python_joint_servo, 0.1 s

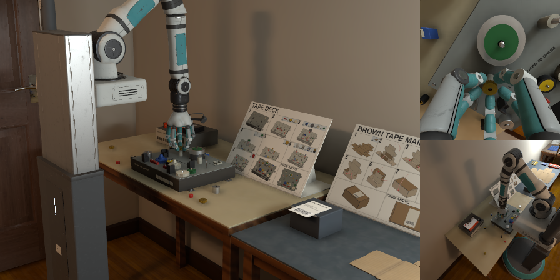R joints -2 42 134 2 3 -166, 391 12 891, 0 0 -100, -97 25 0, 30, tips 0 -23 147, 22 -7 146, 13 19 147, -13 18 146, -21 -7 147. Torso joints 843. Base. Camera -816 -1682 1484, 60 75 -26, 78 -63 0
arm.servo_j([-0.034, 0.739, 2.344, 0.041, 0.055, -2.898])
arm.gripper.move(0.030)
arm.move_thumb(0.000, -0.023, 0.147)
arm.move_index(0.022, -0.007, 0.146)
arm.move_middle(0.013, 0.019, 0.147)
arm.move_ring(-0.013, 0.018, 0.146)
arm.move_little(-0.021, -0.007, 0.147)
torso.move(0.843)
base.move(0.000, 0.000, 0.000)

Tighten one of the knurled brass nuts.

arm.servo_j([-0.034, 0.742, 2.341, 0.024, 0.055, -2.767])
arm.gripper.move(0.022)
arm.move_thumb(0.000, -0.018, 0.147)
arm.move_index(0.018, -0.006, 0.146)
arm.move_middle(0.010, 0.015, 0.147)
arm.move_ring(-0.011, 0.014, 0.146)
arm.move_little(-0.016, -0.005, 0.147)
